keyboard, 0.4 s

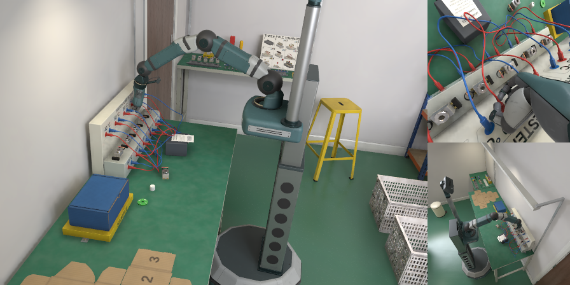R -339 838 1923, -25 71 66, -10 66 -75, 0, tips 18 36 105, 20 56 107, 7 44 69. Base. Camera 1824, 4 47 88, 100 -8 0

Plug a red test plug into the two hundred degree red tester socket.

> z14 thumb -1 -2 1 index -1 2 1
